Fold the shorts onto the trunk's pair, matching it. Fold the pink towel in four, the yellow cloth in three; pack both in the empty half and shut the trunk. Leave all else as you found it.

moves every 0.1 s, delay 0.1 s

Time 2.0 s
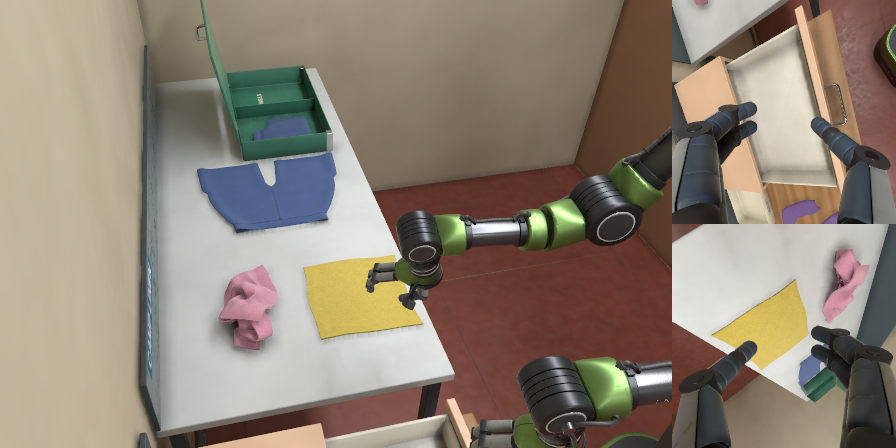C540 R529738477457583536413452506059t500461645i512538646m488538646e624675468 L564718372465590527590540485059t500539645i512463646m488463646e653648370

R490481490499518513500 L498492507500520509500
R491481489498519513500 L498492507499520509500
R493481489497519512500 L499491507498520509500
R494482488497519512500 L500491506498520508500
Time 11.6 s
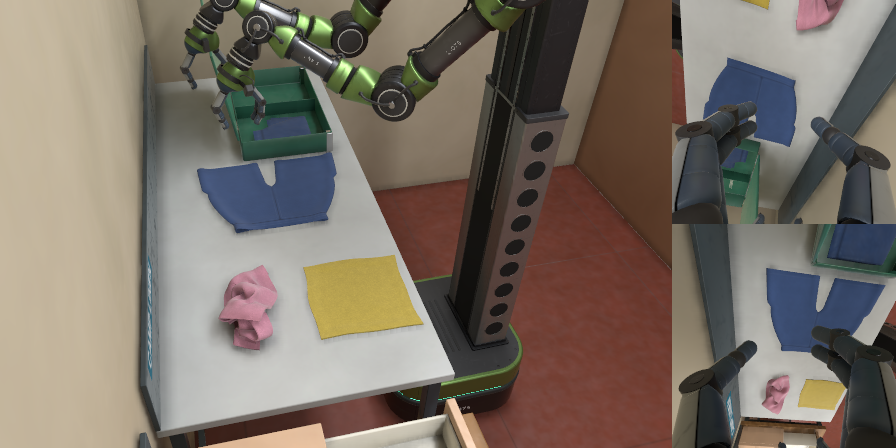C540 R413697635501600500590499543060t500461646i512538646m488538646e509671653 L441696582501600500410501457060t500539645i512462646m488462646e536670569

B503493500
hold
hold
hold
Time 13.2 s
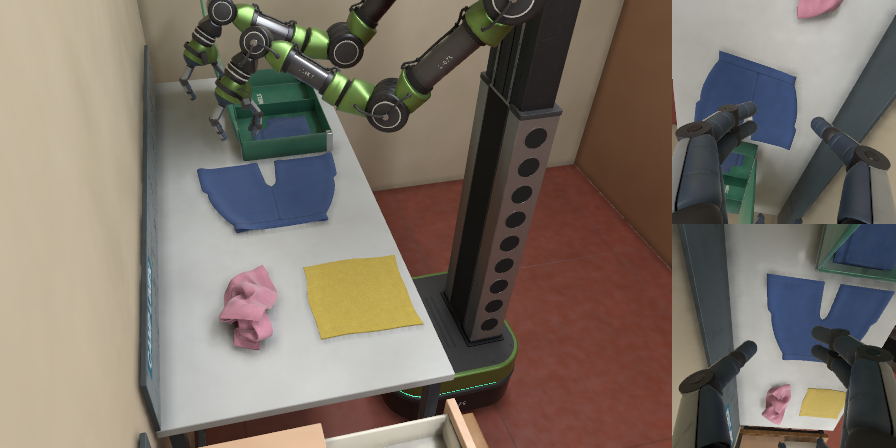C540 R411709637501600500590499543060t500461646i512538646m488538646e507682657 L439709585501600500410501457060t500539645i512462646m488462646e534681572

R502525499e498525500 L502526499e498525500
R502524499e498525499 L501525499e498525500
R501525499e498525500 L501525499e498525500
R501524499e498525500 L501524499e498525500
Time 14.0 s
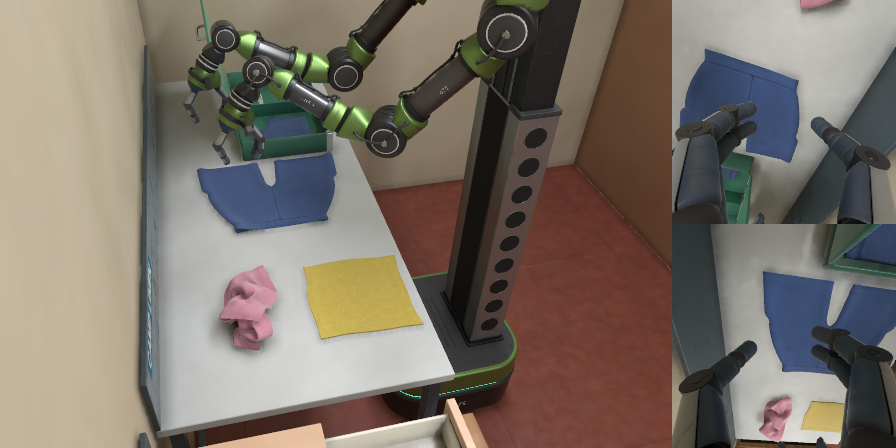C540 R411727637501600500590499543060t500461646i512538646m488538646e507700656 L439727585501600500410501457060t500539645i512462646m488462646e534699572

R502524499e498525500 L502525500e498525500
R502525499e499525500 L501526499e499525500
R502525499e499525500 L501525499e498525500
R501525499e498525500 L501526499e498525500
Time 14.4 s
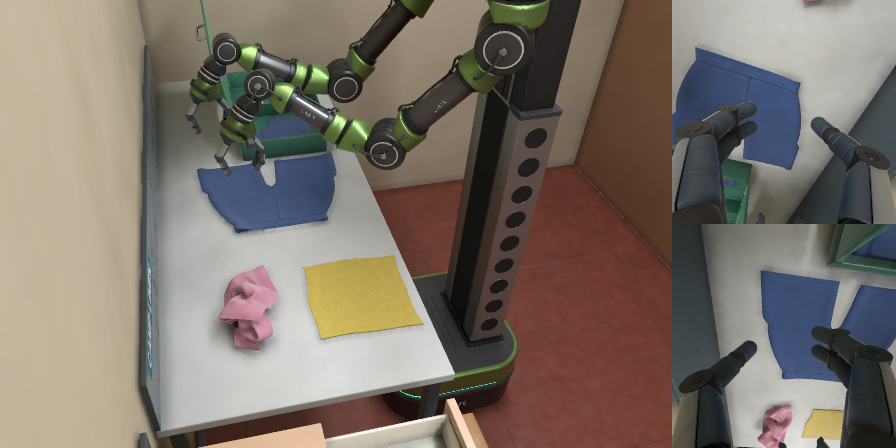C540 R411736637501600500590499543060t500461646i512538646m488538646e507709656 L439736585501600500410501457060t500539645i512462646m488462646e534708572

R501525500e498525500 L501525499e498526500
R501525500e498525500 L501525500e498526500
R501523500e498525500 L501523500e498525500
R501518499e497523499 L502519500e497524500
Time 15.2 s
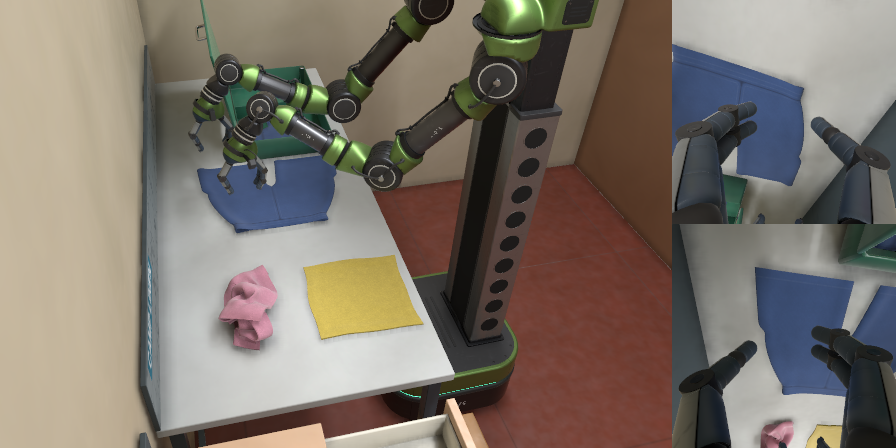C540 R410750637500600500590500543060t500461646i512538646m488538646e507724656 L439750585501600500410501457060t500539645i512462646m488462646e533724572

hold
hold
R501501500t500501500i500499500m500499500
R500505500 L500505500
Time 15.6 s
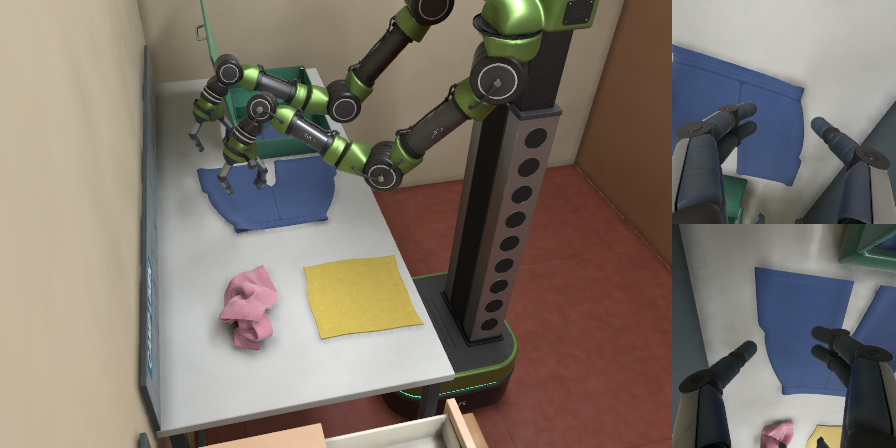C540 R411750637500600500590500543060t500461646i512538646m488538646e507724656 L439750585501600500410501457060t500539645i512462646m488462646e533724572

R498510500500501499500 L499510501t500499500i500501500m500501500
R496516501t500504499i500497500m500497500 L498516501501500499500t500496500i500503500m500503500
R494520501501502499500t500502500i500498500m500498500 L497520502t500497500i500502500m500502500
R493524501501502499500t500505499i500496500m500496500 L496524502501500498500t500494500i500504500m500504500
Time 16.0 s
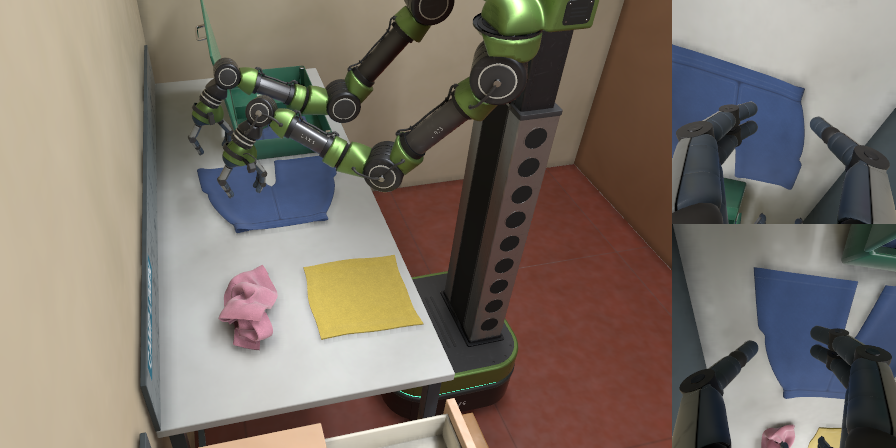C540 R409754638502600500591499542056t500463645i512536646m488536646e506724656 L439754585501600500410501457056t500537645i512464646m488464646e534724572

R492526501501503499500t500501500i500498500m500498500 L496527502t500499500i500502500m500502500
R492528502501503499500t500504500i500497500m500497500 L495529502501500499500t500496500i500504500m500504500
R491529502501503499500t500501500 L495529502501500499500t500500501i500501500m500501500
R491530502501503499500t500503500i500497500m500497500 L495529502502500499500t500496500i500503500m500503500
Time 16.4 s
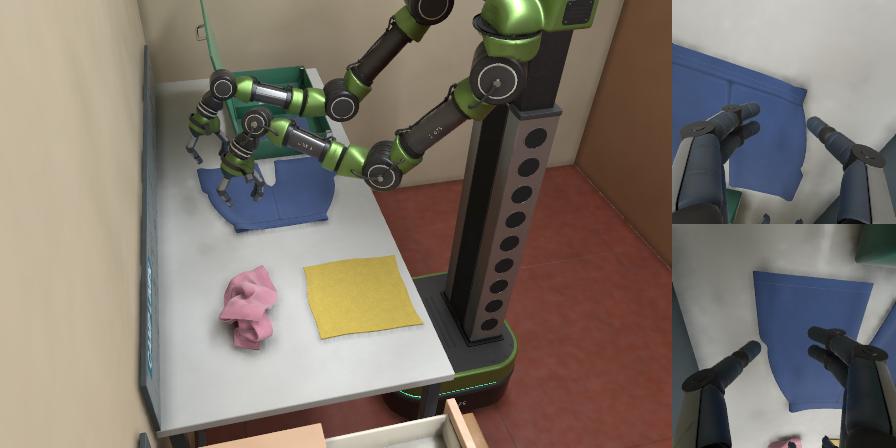C540 R406763638503600501592496539050t500466645i512534647m488534647e505723656 L437763586503600501410503457050t500534645i512467647m488467647e533724572

R491529502501502499500t500501500i500498500m500498500 L496528502t500499500i500501500m500501500
R492527502501502499500t500503500i500498500m500498500 L496527502501500499500
R493524501501502499500t500500501i500499500m500499500 L496524502501500499500t500499500
R494520501501502499500 L497520502501500499500t500501500i500501500m500501500
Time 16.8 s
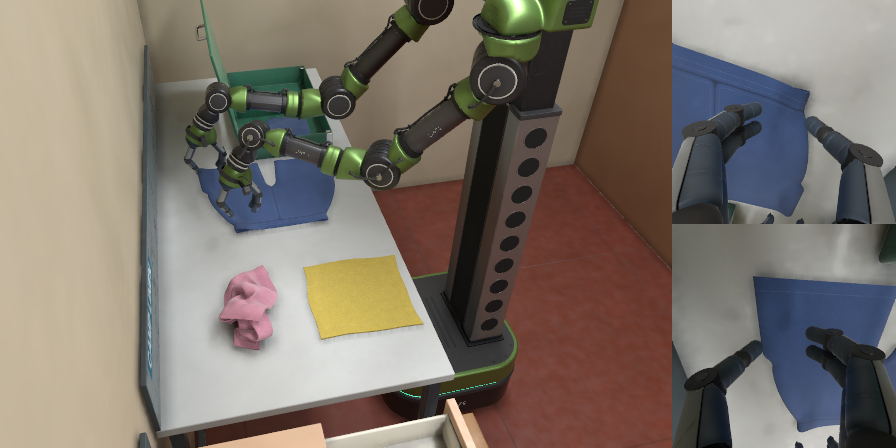C540 R403773639506600502593494537046t500469645i512531647m488531647e503721656 L435773587505600502410506457047t500532645i512468647m488468647e532723572

R496516501t500499500 L498516501t500501500
R498510500500501500500 L500511500t500501500
hold
hold
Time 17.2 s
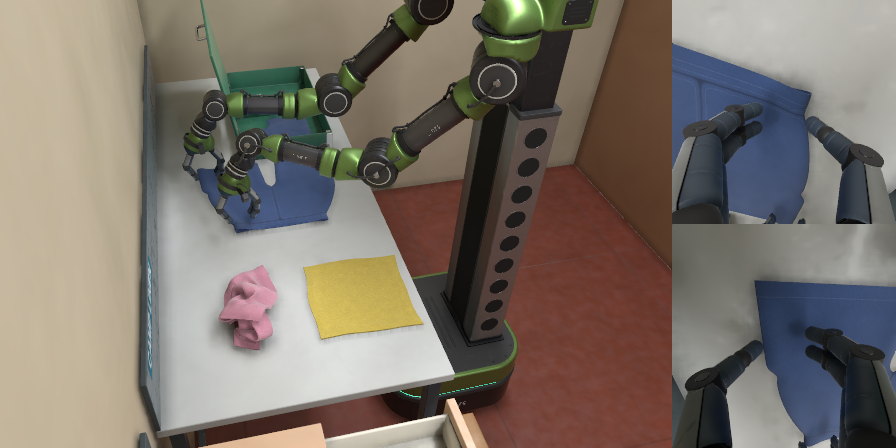C540 R401779640507600503593493535046t500468645i512531647m488531647e500719656 L434778588506600503410507457047t500533645i512469647m488469647e530721573

hold
hold
R501501500 L501501500
R502505500 L501505500
R502508500 L502509500
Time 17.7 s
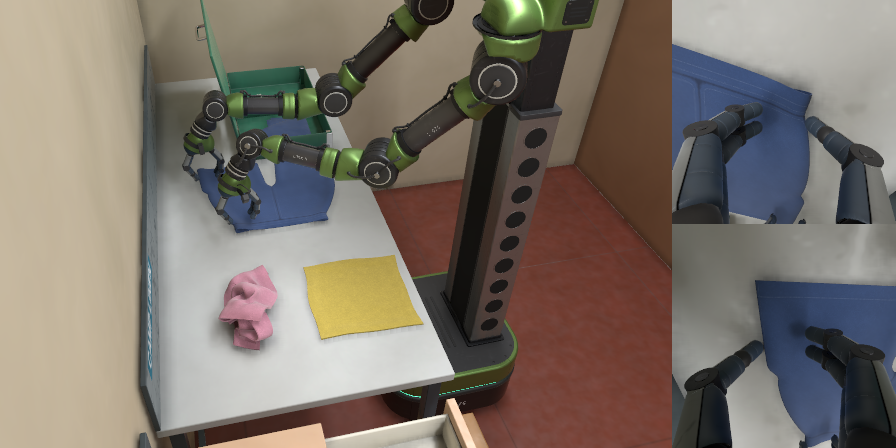C540 R401779640506600502593493535046t500468645i512531647m488531647e500719656 L434779588506600503410507457047t500533645i512469647m488469647e531722572

R503510500 L502511500
R502509500 L502510499
R502506500 L502507499
R502503499 L501504499
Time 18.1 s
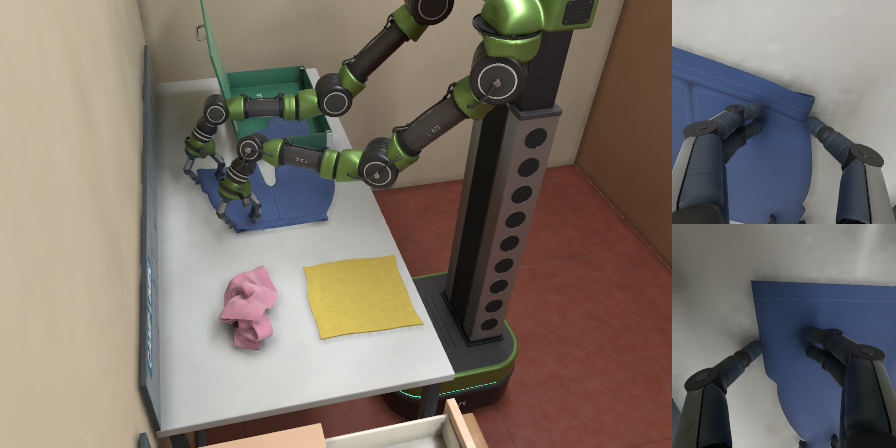C540 R401783640506600502593493535046t500468645i512531647m488531647e500719656 L434783588506600503410507457047t500533645i512469647m488469647e531722573

R502503499 L502503500
L502503500
R502502500
Lt500499500
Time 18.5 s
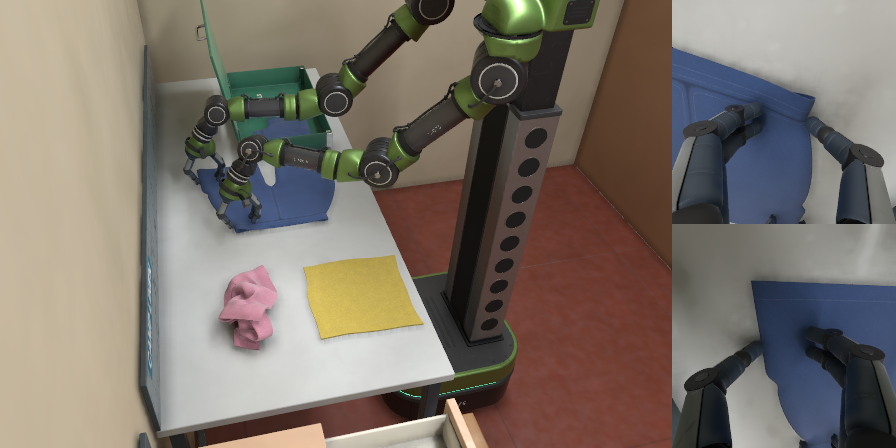C540 R401783640506600502594494535046t500468645i512531647m488531647e500719656 L434783588505600503410506457047t500532645i512469647m488469647e531722573

Rt500499501
L502503500t500500501
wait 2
Li500501500
R502503499500500501500 L502503500500500500500
R502503500499500502500 L502503500499500501500
R502502500499500503500 L503503500499500502500
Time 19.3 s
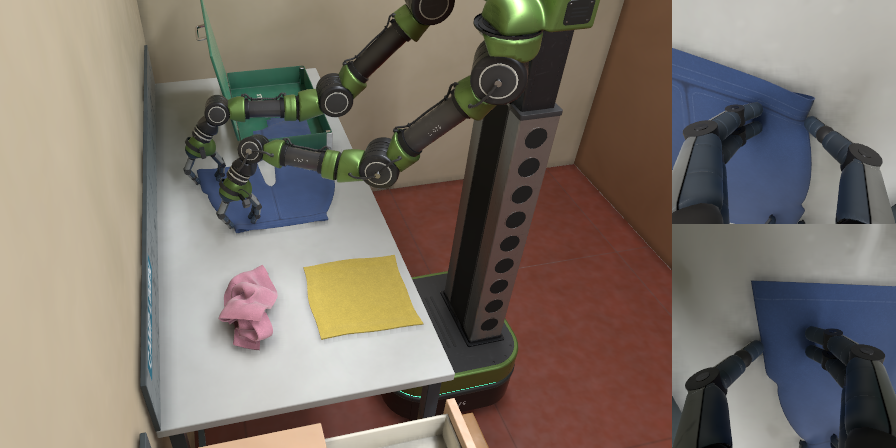C540 R401783640505600502594495535045t500469645i512531647m488531647e501719656 L434783588504600502410505457046t500531646i512469647m488469647e531722573

R502502500499500502500 L503503500499500502500
R502502500
hold
hold
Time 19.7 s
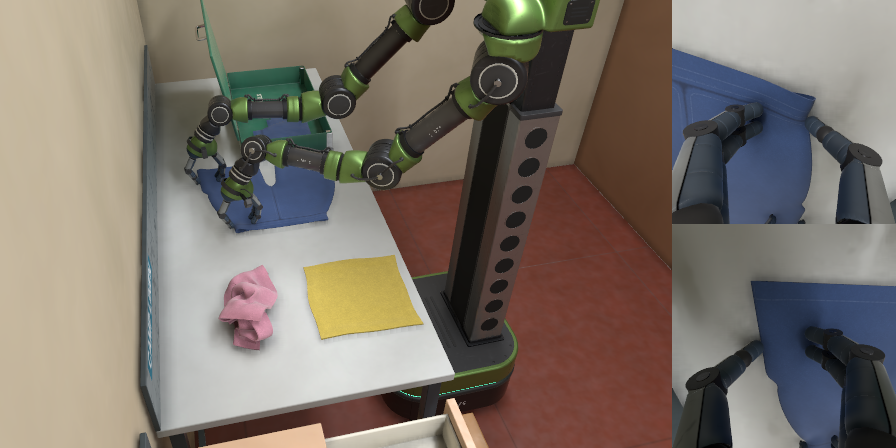C540 R402783640502600501594498535046t500468646i512531646m488531646e503721657 L434783588502600501410502457046t500532646i512469646m488469647e532723573

R502503500t500503500i500498500m500498500 Lt500497499i500502500m500502500
Rt500508498i500494499m500494499 Lt500492498i500505499m500506499
R503503500t500516496i500488498m500488498 L503502500t500484496i500511498m500511498
Rt500523492i500482496m500482496 L503502500t500477492i500518496m500518495
R503501500t500523491i500480495m500480495 Lt500475490i500521494m500521494
R503501501t500514495i500487497m500486497 L502502500t500485494i500515496m500514496
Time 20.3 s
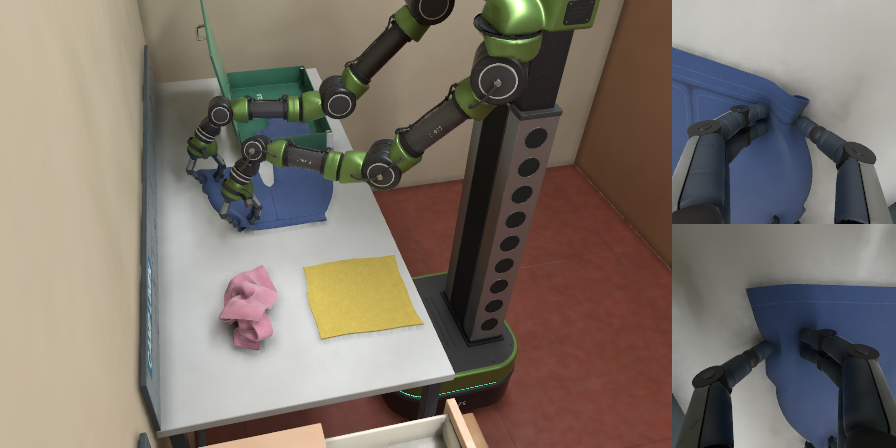C540 R402783640502600501594497535022t500482642i512521645m488522645e503721657 L435783588503600501410503457023t500518642i512478644m488478645e533723573

Rt500503501i500495500m500495500 L503501500t500496501i500506500m500506500
R503500501t500496505i500501502m500500502 Lt500503504i500501502m500501502
R503501501t500495504i500502502m500502502 L504501500t500504504i500500502m500500502
R503502500t500492504i500505502m500505502 L503502500t500507503i500496502m500496502
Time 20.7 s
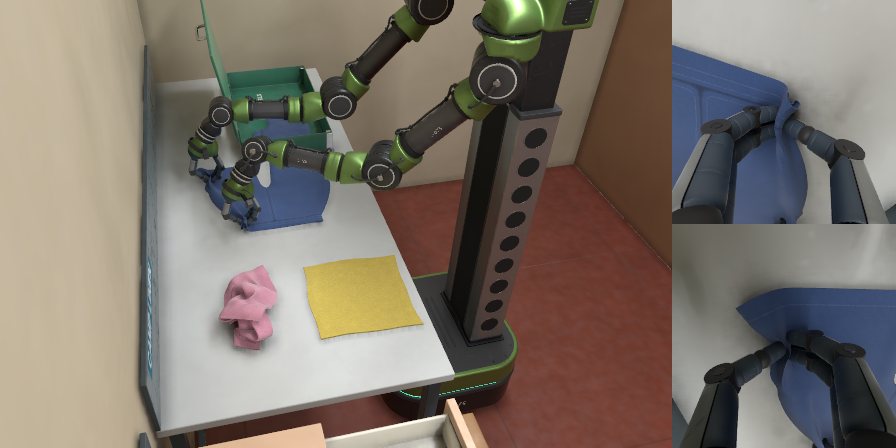C540 R402784640502600501594498535001t500493640i512511643m488511643e504722657 L435784588502600501410503457003t500508640i512488643m488488643e533724573

R503503500t500490504i500507503m500508503 L503503501t500509504i500494503m500493503
R504503500t500490504i500508503m500508503 L503504501t500509504i500492503m500492503
R504504501i500505503m500505503 L504504501t500505503i500494503m500494503
R504505501t500493503i500504503m500504503 L504504500i500494503
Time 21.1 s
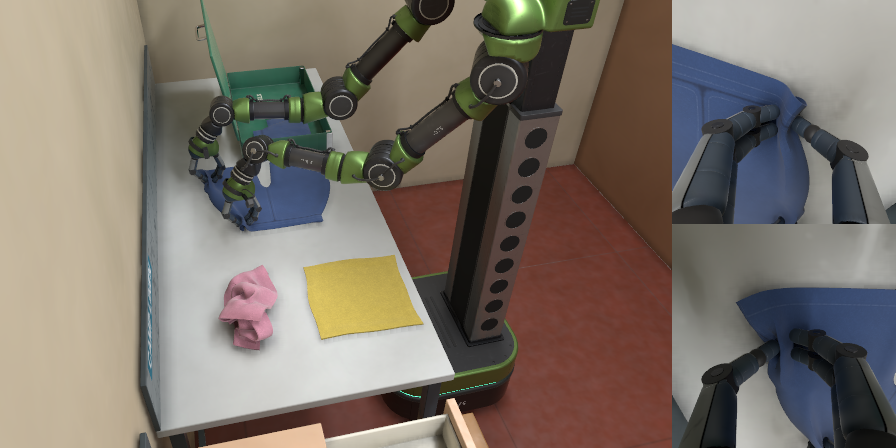C540 R403783640502600501594498535012t500486644i512515645m488515645e504722657 L435783589502600501410502457014t500517644i512486644m488486645e533724573

R503505501t500499501i500500501m500501501 L504504500t500499500i500498502m500500501
R503505501t500508497i500494498m500495498 Lt500490496i500505499m500506498
R504504501t500517493i500488495m500488495 L504504500t500482492i500512496m500513495
Rt500520491i500484494m500484494 Lt500477488i500517493m500517493
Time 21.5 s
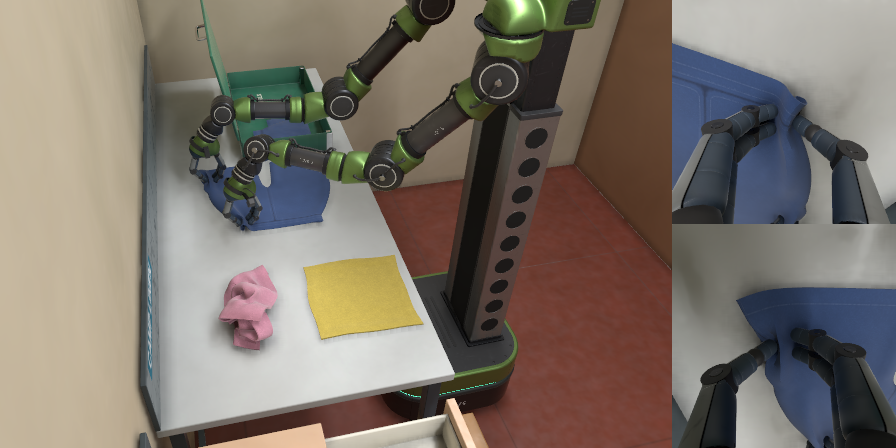C540 R403783640502600501594498535013t500485644i512515646m488515646e504723657 L436783589502600501410502457014t500516645i512486645m488485646e534724573

R503502500t500521488i500482492m500482492 L503502500t500477487i500518492m500519492
R503501500t500518490 L503502500t500480489
Rt500520488i500484492m500483492 L504502500t500479488i500518492m500518492
R503501501i500484492m500482492
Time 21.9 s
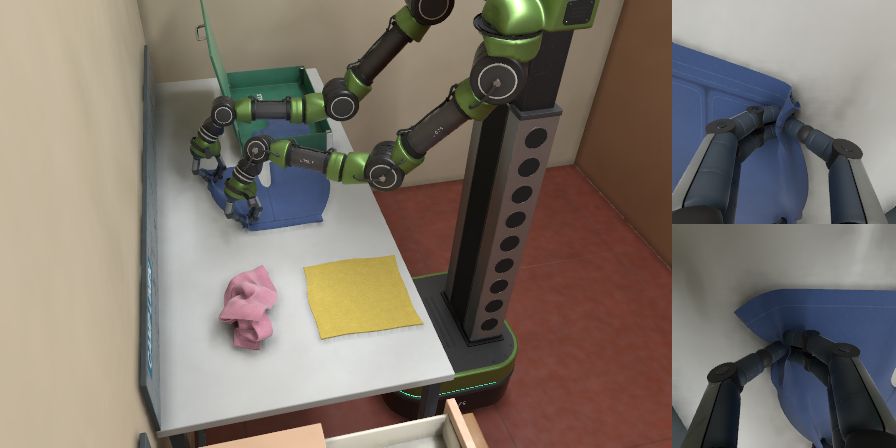C540 R404784641502600501594498535000t500494640i512507643m488509643e505723657 L436784589502600501410503457000t500508641i512491643m488491644e534724573

R503502501t500520488i500483492 L504503500i500518492
R503502501
R503502501 L504503500
hold
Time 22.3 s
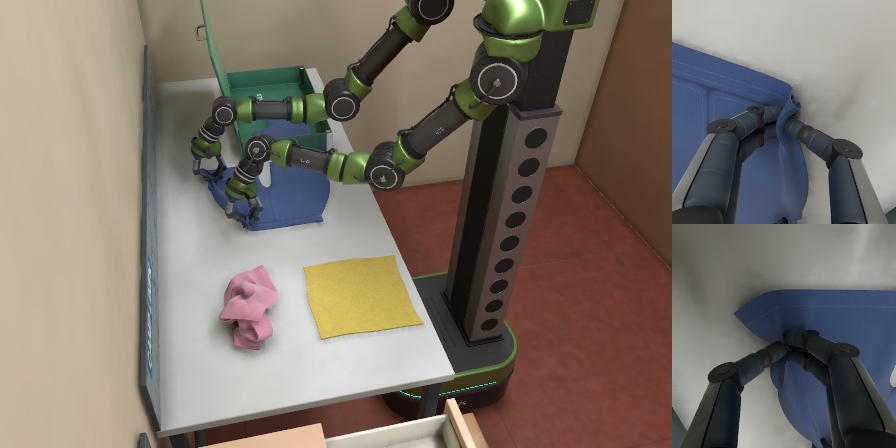C540 R404784641502600501594498535000t500495640i512507643m488508643e506724657 L437784589502600501410502457000t500508641i512491643m488492644e535725573

Lt500478487m500518491
R502503500
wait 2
R503497500502500501500 L502500499500500501500
R503492499504500502500 L502497499
R504486499506500504500m500482492 L503494500499500502500
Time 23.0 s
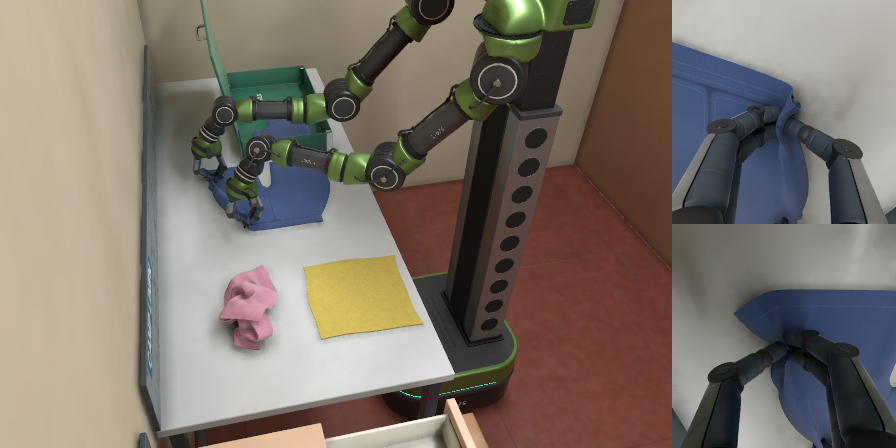C540 R405784641502600501594498535000t500495640i512507643m488508643e506724657 L437784590502600501410502457000t500508641i512491643m488492644e535725573

R504482498507500505500 L504492500499500502500
R506480498508500505500t500521488i500483492 L505490500499500503500i500518491
R508479498508500505500m500482491 L505489500499500503500
R509478499509499505500t500521487 L505489500499500503500
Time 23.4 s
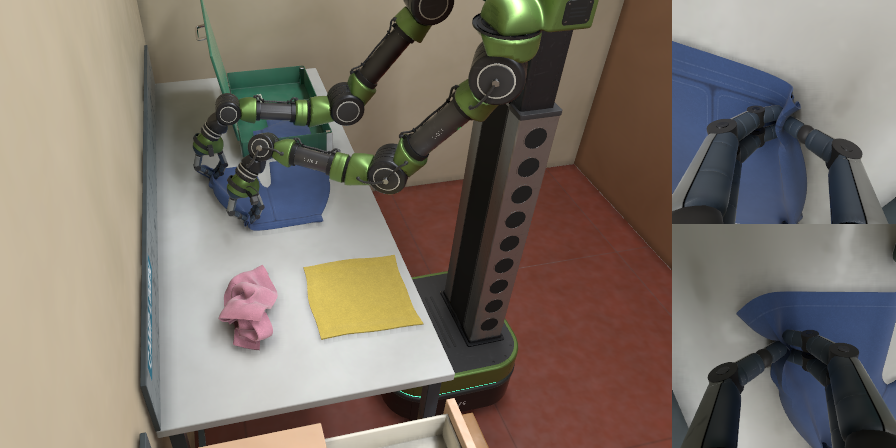C540 R406779641497600509594500535000t500495641i512507643m488507644e510727656 L438782590500600500410500457000t500507641i512491644m488492644e537727573

R510478499509499505500t500522487i500482491 L505489500499500503500
R512479500509499505500 L506489501500500503500
R514478500509500506500 L507488501500500504500
R517478501509499506500m500481490 L509488501499500504500
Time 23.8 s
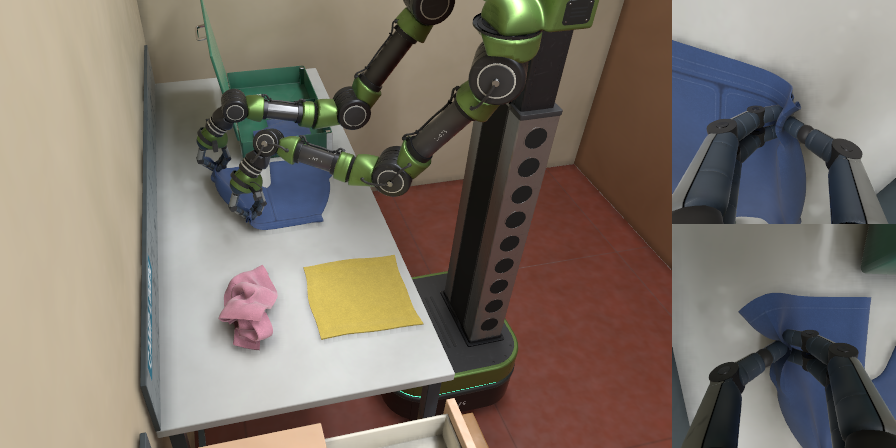C540 R408772641491598519593502536000t500495641i512507644m488507644e514729654 L439778590496600499410496457000t500507641i512491644m488492644e540728573

R518478502508499505500t500522486 L511489501499500503500
R520479503505499504500 L511489502499500503500
R522479503502499504500 L512490502499500503500
R524480504500499504500 L513490503499500504500
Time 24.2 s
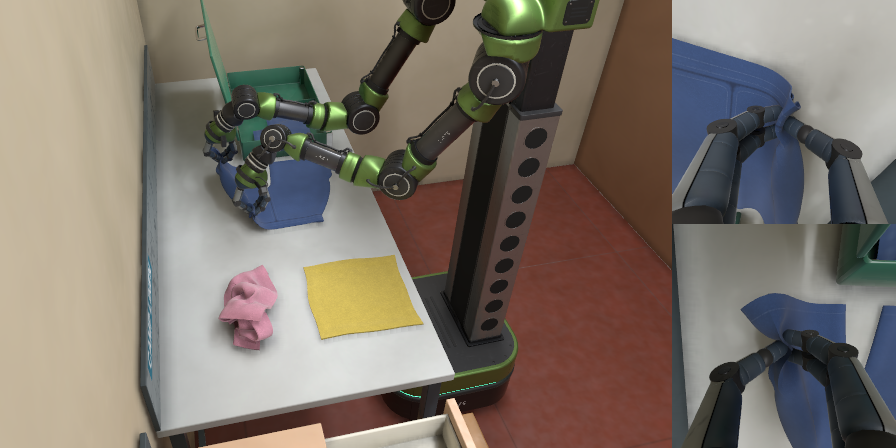C540 R414765642485595527593504537000t500495641i512507644m488507644e520733654 L442774590492600499410492457000t500507641i512491644m488492644e544731572

R527480505500499504500 L514490503499500504500
R529481506500499503500 L516490503499500504500
R531483506500499503500 L516491503499500504500
R532485506499499503500 L517492504499500504500
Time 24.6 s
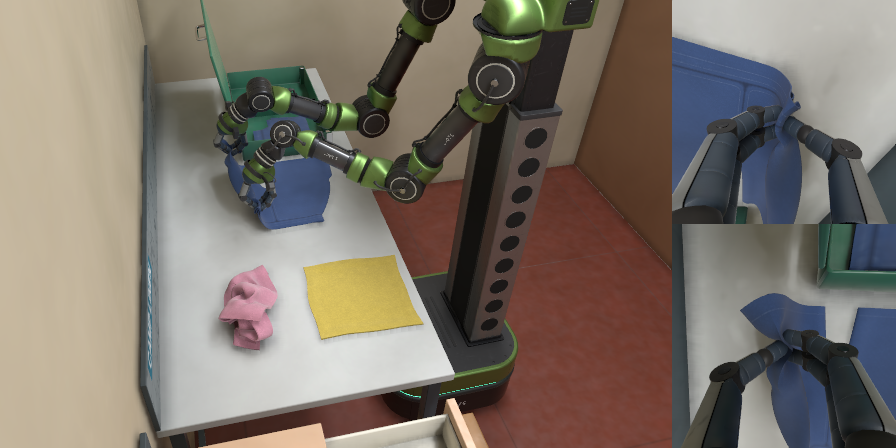C540 R422758643480594527592509538000t500495641i512507644m488507644e528737655 L446771591488599497410488457000t500507641i512491644m488492644e549734572

R533487506499499503500 L517493504499500504500
R534488507499499504500 L519494504499500504500
R536490508499499504500 L519494504499500504500
R537492509499499504500 L520496504499500504500
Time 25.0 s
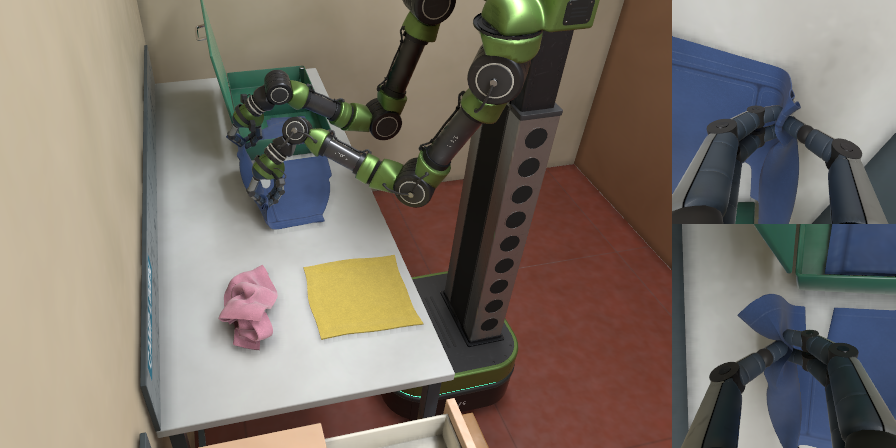C540 R433753645476594525591513539000t500495641i512507644m488507644e538740658 L451769593483598496411483457000t500507641i512491644m488492644e555736571

R537494509499499503500 L520496504499500504500
R537497509497499503500 L520498504499500504500
R537499509495499502500 L520499504499500504500
R537501510493499502500 L520500504499500504500
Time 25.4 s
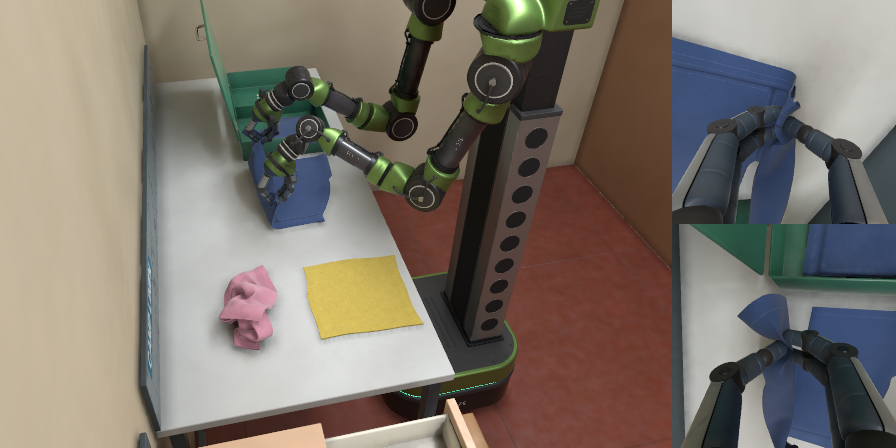C540 R443751648472593524590517540000t500495641i512507644m488507644e551743661 L457768594479598495412479458000t500507641i512491644m488492644e562739570

R537502510492499502500 L520501504499500504500
R536505510492499502500 L519502504499500504500
R535507509492499502500 L518502504499500504500
R533509509492499502500 L518504504499500504500
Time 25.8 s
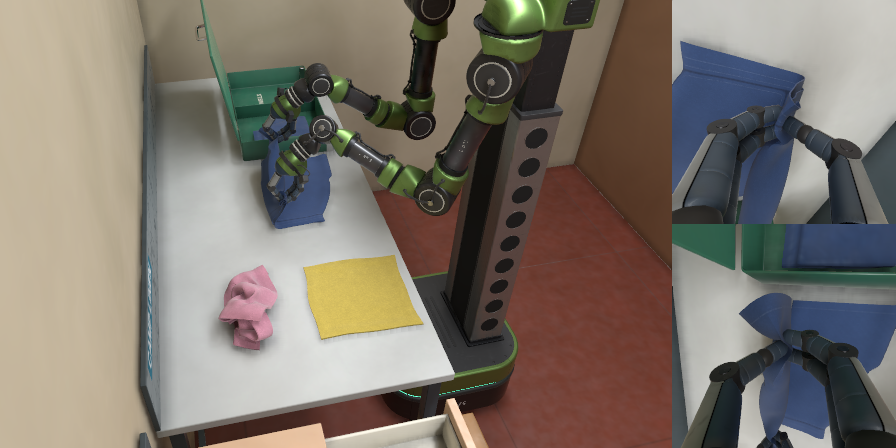C540 R457752651468594515589524540000t500495641i512507644m488507644e566744665 L464768596473596494413473458000t500507641i512491644m488492644e569741568

R531510509492499502500 L517504503499500504500
R530512509492499502500 L517505503499500504500
R528513508492500502500 L515505503499500504500
R526515508493500501500 L514506503499500503500
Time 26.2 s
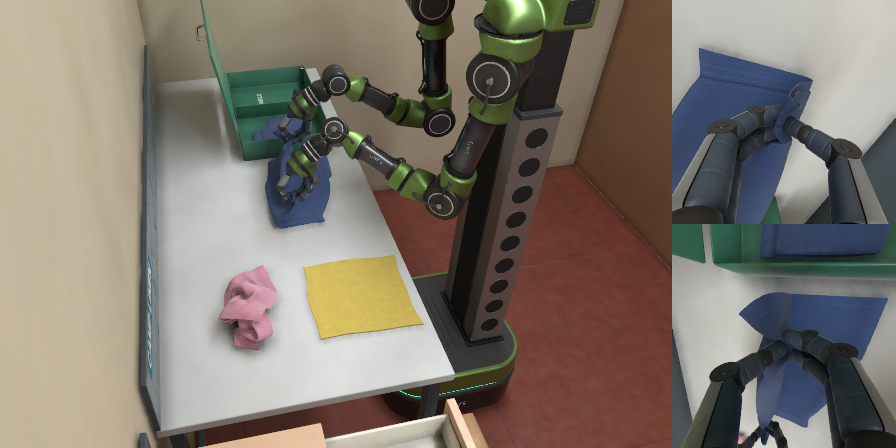C540 R467755654466594507588529538000t500495641i512507644m488507644e581742667 L469769597470595493414470458000t500507641i512491644m488492644e575742566

R524516507493500501500 L513507503
R521516507494500500500 L512508502500500501500
R515513505495500500500 L510508501500500501500
R509507503 L507505501
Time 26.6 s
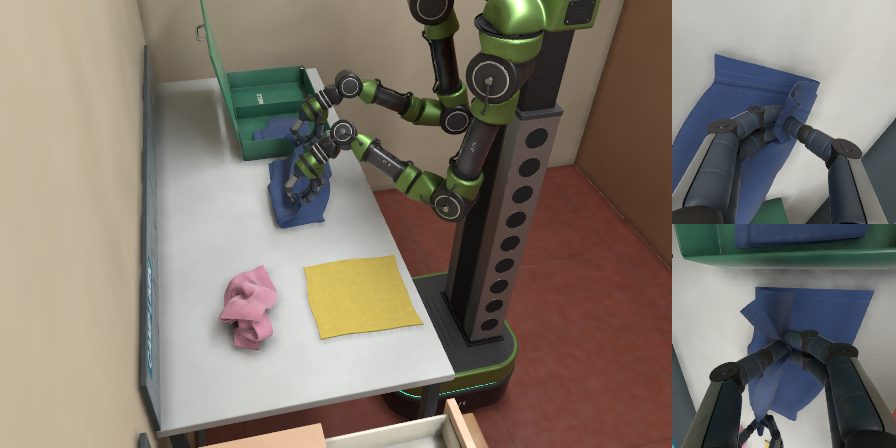C540 R476761656465593497587534535000t500495641i512507644m488507644e594739665 L474772598466594492415466459000t500507641i512491644m488492644e579743564

hold
L502500500
hold
hold
hold
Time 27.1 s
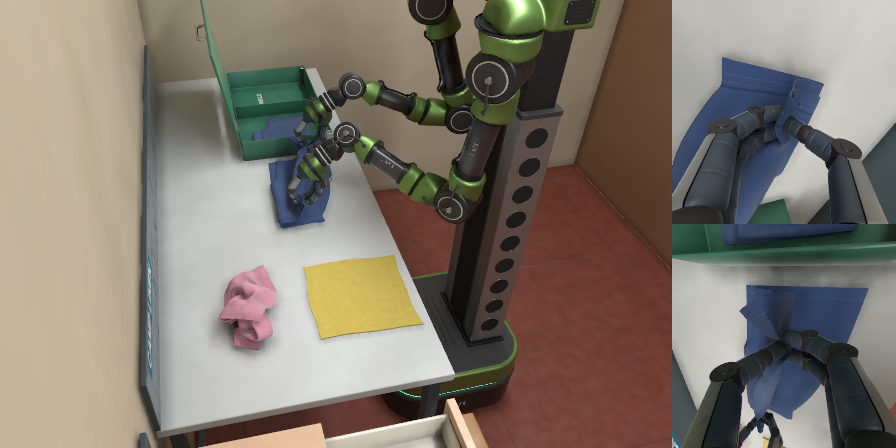C540 R478763657465593495587535535000t500495641i512507644m488507644e596738664 L476773598466594492416466459000t500507641i512491644m488492644e580743564

R500499499 L500499499
R499499499 L498500499 B498500500
R496499498 L495500498 B495500500
R494499498 L493499498 B492500500
R491499497 L491499497 B490500500
R489499497 L489499497 B488500500
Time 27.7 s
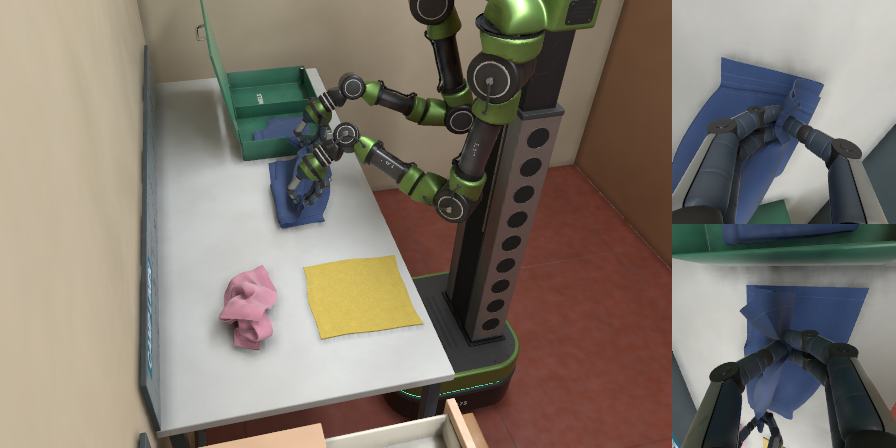C540 R478763657465593495587535535000t500495641i512507644m488507644e597739665 L475773598466594492416466459000t500507641i512491644m488492644e581743564

R486499496 L486500496 B486500500
R484499496 L484499495 B485500500
R483499495 L483499494 B484500500
R482499495 L483499494 B484500500
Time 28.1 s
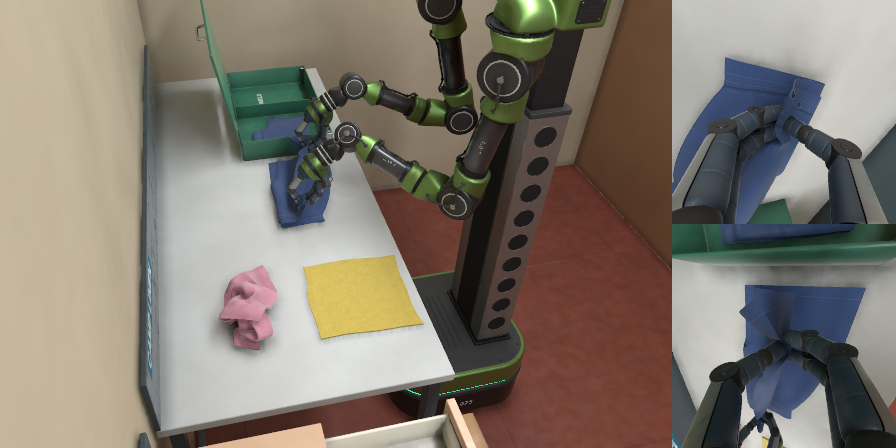C540 R479763657465594495587534535000t500495641i512507644m488507644e597740667 L476773599466594492416466459000t500507641i512491644m488492644e583743567

R482499495 L482499495 B484500500
R483499496 L482499495 B485500500
R483499496 L483500495 B485500500
R485499496 L484499495 B486500500
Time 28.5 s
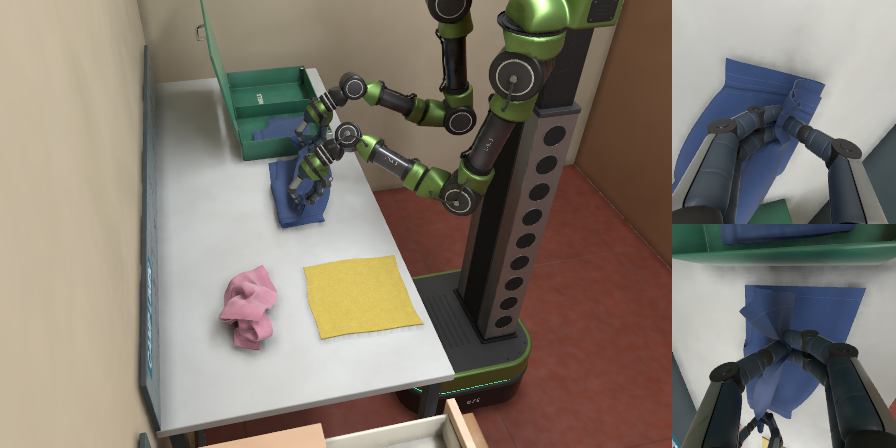C540 R478763657465594495587535535000t500495641i512507644m488507644e596742668 L476773598466594492416466459000t500507641i512491644m488492644e585742570

R487499496 L487499496 B488500500
R490499496 L490499496 B491500500
R491499497 L492499497 B493500500
R494499498 L494500497 B495500499
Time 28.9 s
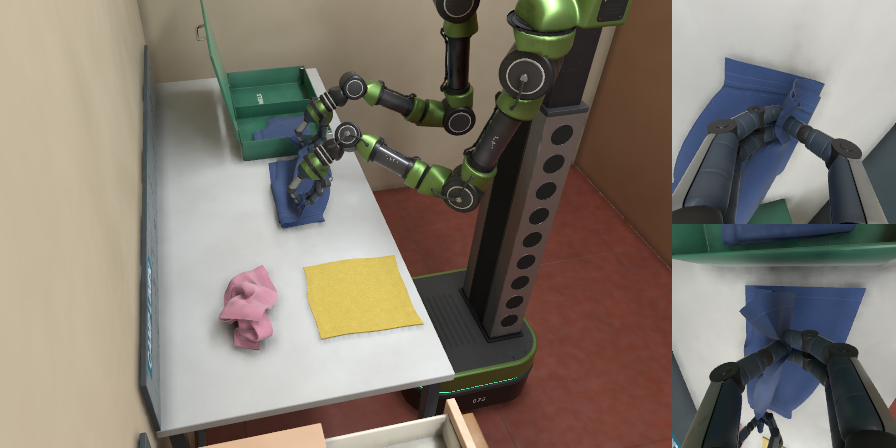C540 R478763657465593495587535534000t500495641i512507644m488507644e595743670 L476773598466594492416466459000t500507641i512491644m488492644e586741572

R497499499500500500500
hold
hold
hold
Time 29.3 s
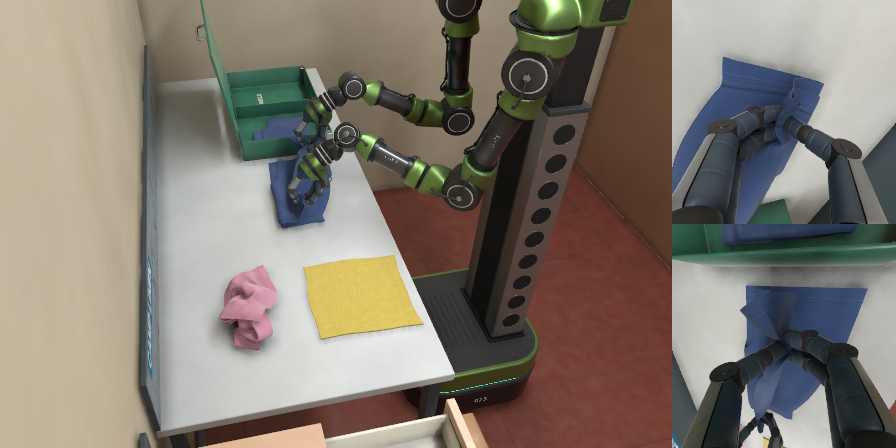C540 R478763657465594495587534534000t500495641i512507644m488507644e595743670 L476773598466594492416466459000t500507641i512491644m488492644e586741573

hold
hold
R502503500 L502501500
R502508500499499501500 L503503499500500501500
R503514500499499502500 L504505499499500502500
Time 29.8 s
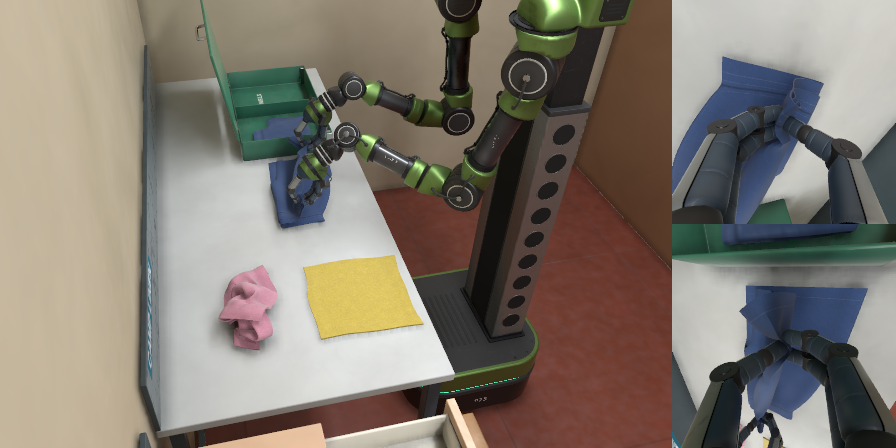C540 R478763657465594495587534534000t500495641i512507644m488507644e595743670 L476773598466594492416466459000t500507641i512491644m488492644e586741573

R504517501498498503500 L505506499499500503500
R505518501498498503500 L506507499499500503500
R506519502498498503500 L506508499499500503500
R507519502 L506507499499500503500
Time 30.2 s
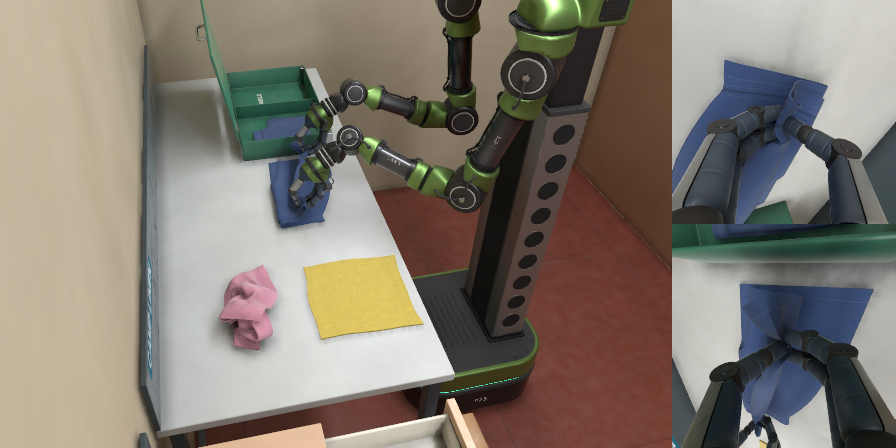C540 R479769657463593493586537535000t500495641i512507644m488507644e599743670 L477775598464593492416463459000t500507641i512491644m488492644e589741572

R508518502499499502500 L506507499499500503500
R509517501 L506507499
R509515502 L505507500
R510513502 L505506500
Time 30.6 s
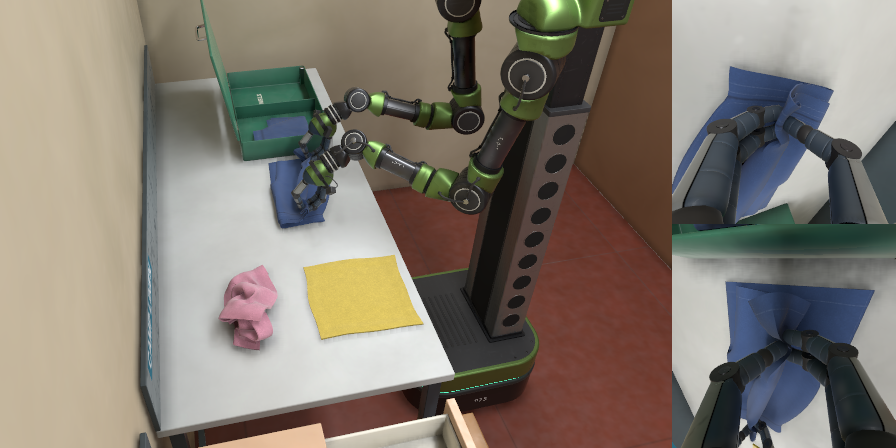C540 R481775658461592491584540536000t500495641i512507644m488507644e603742669 L478778598461591491418460460000t500507641i512491644m488492644e591742571

R509511502 L505505500
R508508502 L505504499
R508507502
L503501499
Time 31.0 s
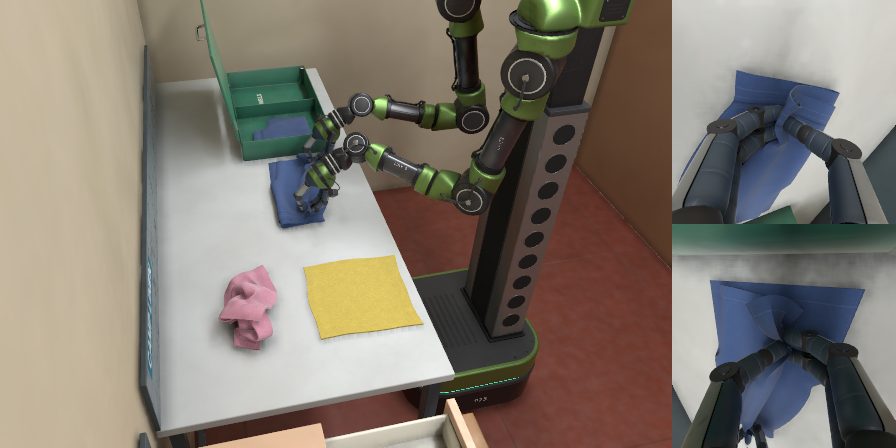C540 R484779659461592491584540536000t500495641i512507644m488507644e606741669 L480780598460591491418460460000t500507641i512491644m488492644e593742571

hold
hold
hold
R502499500501500497500t500521487 L501499500501499496500t500479488
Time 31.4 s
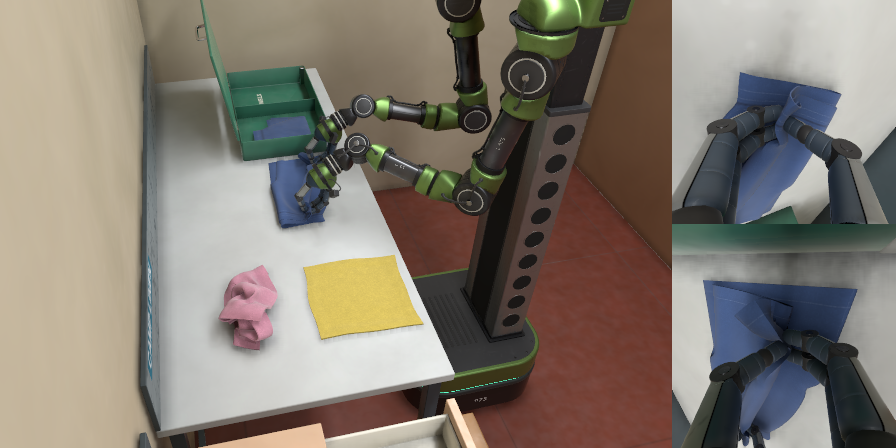C540 R485780659461592491584540536000t500495641i512507644m488507644e608741669 L480780598460591491418460460000t500507641i512491644m488492644e593742570

R502499501502500493500t500514492i500488494m500487494 L502499501502499492500t500486493i500512495m500512495
R503498501503500489500t500499500i500501500m500500499 L502498501503499489500t500500501i500501500m500501500
R503498502503500488500t500489504i500509503m500508503 L503499501503500488500t500512504i500491502m500491502
R505498502503500487500t500483505i500513503m500513503 L504498501503500488500t500514504i500489502m500489502
